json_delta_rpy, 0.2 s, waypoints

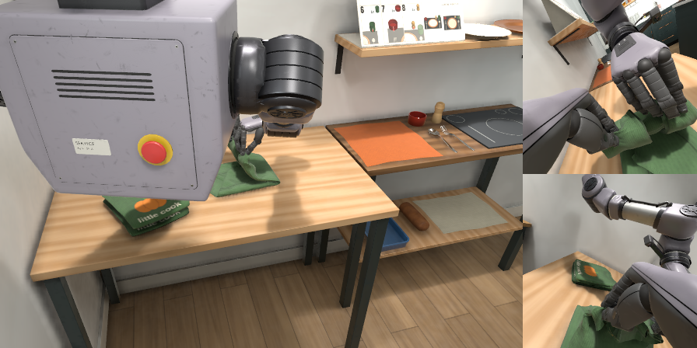R 549 -84 137, -25 31 -92, -21 91 36, 0, tips 13 38 124, 21 50 125, 5 52 126, -11 47 121, -28 48 109. L 647 -33 136, -4 -18 -98, -57 81 -13, 0, tips 14 -37 126, 21 -52 126, 5 -52 126, -11 -48 122, -28 -49 109. Base. Camera -525 -231 756, 83 7 -55, 9 -100 1

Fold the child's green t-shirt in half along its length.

{"right": {"position": {"x": -3.5, "y": 7.5, "z": -8.3}, "rotation": {"roll": -3.3, "pitch": -1.2, "yaw": -0.5}, "thumb": {"thumb_x": 6.5, "thumb_y": 30.9, "thumb_z": -14.9}, "index": {"index_x": -2.0, "index_y": -19.5, "index_z": -8.8}, "middle": {"middle_x": 0.0, "middle_y": -10.8, "middle_z": -5.8}, "ring": {"ring_x": 0.5, "ring_y": -0.3, "ring_z": -0.2}, "little": {"little_x": -0.4, "little_y": -0.2, "little_z": -0.3}}, "left": {"position": {"x": -4.7, "y": 7.3, "z": -7.9}, "rotation": {"roll": -2.0, "pitch": -1.9, "yaw": 0.0}, "thumb": {"thumb_x": 5.5, "thumb_y": -36.9, "thumb_z": -17.8}, "index": {"index_x": -2.1, "index_y": 20.2, "index_z": -8.8}, "middle": {"middle_x": 0.0, "middle_y": 8.9, "middle_z": -4.4}, "ring": {"ring_x": -0.5, "ring_y": 0.0, "ring_z": -0.3}, "little": {"little_x": 0.0, "little_y": -0.2, "little_z": 0.0}}, "base": {"forward": 0.0, "left": 0.2, "turn_left": 0.0}}
